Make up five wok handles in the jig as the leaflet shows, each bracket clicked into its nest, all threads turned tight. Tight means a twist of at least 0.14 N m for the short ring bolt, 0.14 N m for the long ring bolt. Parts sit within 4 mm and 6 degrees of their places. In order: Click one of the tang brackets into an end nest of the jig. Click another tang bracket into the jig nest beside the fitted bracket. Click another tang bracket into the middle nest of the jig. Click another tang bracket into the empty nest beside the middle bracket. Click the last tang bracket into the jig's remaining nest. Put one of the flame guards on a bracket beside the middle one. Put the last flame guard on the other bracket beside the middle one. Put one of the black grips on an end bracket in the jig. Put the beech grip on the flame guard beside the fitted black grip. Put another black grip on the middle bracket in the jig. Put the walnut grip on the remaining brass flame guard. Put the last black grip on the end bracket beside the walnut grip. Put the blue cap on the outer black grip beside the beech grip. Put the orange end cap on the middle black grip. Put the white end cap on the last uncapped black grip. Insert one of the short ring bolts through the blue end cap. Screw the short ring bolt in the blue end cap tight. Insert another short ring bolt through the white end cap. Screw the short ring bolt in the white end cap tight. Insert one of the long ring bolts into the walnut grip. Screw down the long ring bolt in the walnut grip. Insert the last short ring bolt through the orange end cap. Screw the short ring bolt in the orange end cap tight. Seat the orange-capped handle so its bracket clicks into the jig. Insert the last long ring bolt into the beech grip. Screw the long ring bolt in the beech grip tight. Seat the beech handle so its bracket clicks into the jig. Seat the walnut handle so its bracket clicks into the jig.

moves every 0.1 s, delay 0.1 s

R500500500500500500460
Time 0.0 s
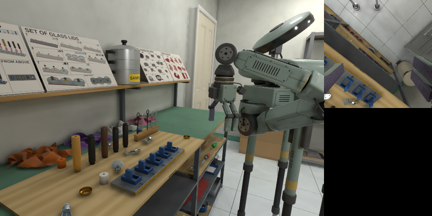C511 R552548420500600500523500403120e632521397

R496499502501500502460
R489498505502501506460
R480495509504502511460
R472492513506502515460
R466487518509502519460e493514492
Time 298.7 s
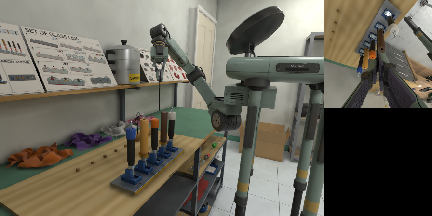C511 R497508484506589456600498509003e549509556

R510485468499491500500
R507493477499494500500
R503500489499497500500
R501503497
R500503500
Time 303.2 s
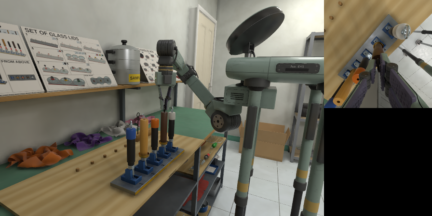C511 R503539465500600500600500508008e536505545

hold
R500500500
hold
R500500500500498500527
R500500500500492500500e492507501
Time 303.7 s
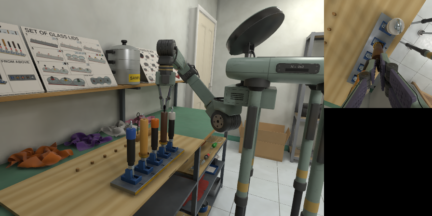C511 R503539465500600500600500500008e537505545

R500500500500484500500
R500501500500474500500
R500500500500465500500
R500500500500456500500e472527497
R500500500500450500500
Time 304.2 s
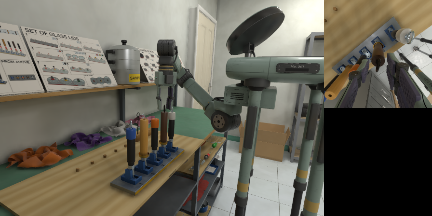C511 R503539466500600500589500546035e530511545

R500501500500447500500e485515496
R500500500501446500500e495504498
R500500500501447500500e498501498
R500500500500447500500e500500500
R500500500500446500500e503498502
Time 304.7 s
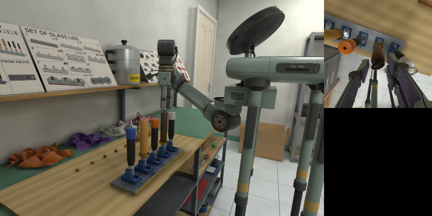C511 R503539465500600500509500600035e522519544

R500500500500446500500e503497501
R500500500500446500500e499501500
R500500500500447500500e499501500
R500500500500446500500e502498500
R500500500500445500500e499501499
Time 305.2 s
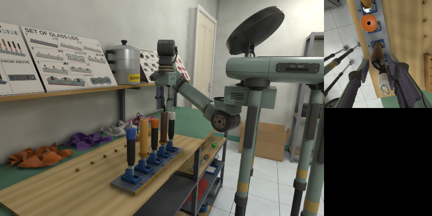C511 R503539465500600500420500560035e522519544

R500500500500446500500e497503499
R500500500500447500500e500500500
R500500500500446500500e503497501
R500500500500446500500e500499499
R500500500500446500500e498502499
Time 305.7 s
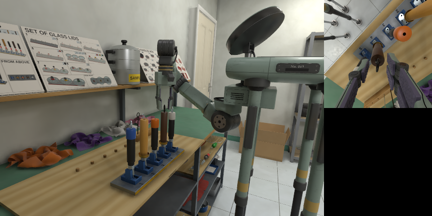C511 R503539465500600500407500462035e522519544

R500500500500446500500e500500500
R500500500500447500500e502498501
R500500500500447500500e503497501
R500500500500447500500e500500500
R500500500500446500500e499501500
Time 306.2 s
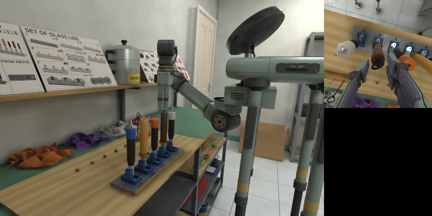C511 R503539465500600500484500401035e522519544

R500500500500446500500e501499500
R500500500500445500500e496504499
R500500500500446500500e492508497
R500500500500450500500e495505498
R500500500500468500500
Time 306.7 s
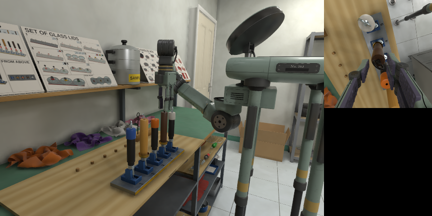C511 R503539465500600500575500434035e520521543

R500500500500489500500
hold
hold
R500500500500500500474
hold
hold
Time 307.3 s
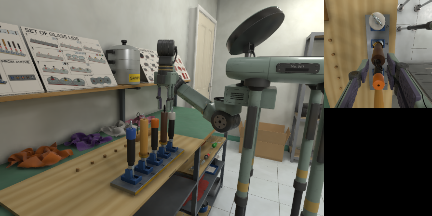C511 R503539466500600500587500450035e519522543

hold
hold
hold
R500500500500504500500e505494502
R500500500500522500500e515484505
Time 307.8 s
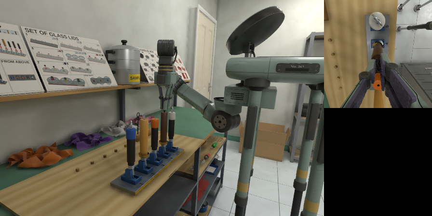C511 R503539465500600500587500450008e519522543

R500500501500541500500
R500499501500549501500
R500500500500550500500e523477503
R500500500500551500500e510490501
R500500500500552500500e505496500
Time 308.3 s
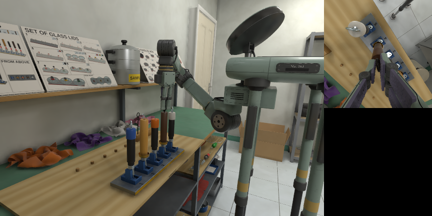C511 R503539465500600500533500406008e530511545

R500500500500550500500e502499500
R500500500500551500500e499501500
R500500500500552500500e499501501
R500500500500552500500e500500501
R500500500500551500500e499501500
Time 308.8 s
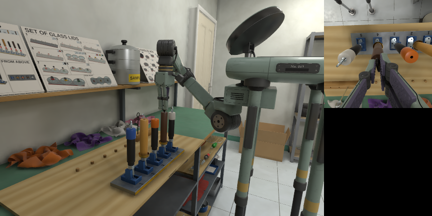C511 R503539466500600500440500420008e531510545

R500500500500551500500e498503500
R500500500500551500500e500501500
R500500500500552500500e500500500
R500500500500552500500e503497501
R500500500500552500500e502498501
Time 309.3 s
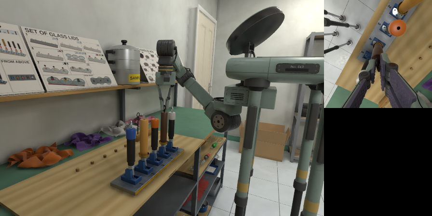C511 R503539466500600500400500504008e531510545

R500500500500552500500e498502500
R500500500500552500500e499501500
R500500500500550500500e501499500
R500500500500552500500e499501500
R500500500500551500500e497503500
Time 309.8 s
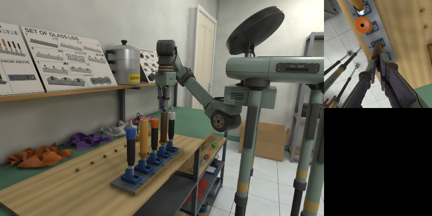C511 R503539466500600500448500585008e531510545

R499500500500551500500e500500499
R500500500501552500500e500500499
R500500500500552500500e502498500
R500500500500551500500e502498500
R500500500500551500500e499501500
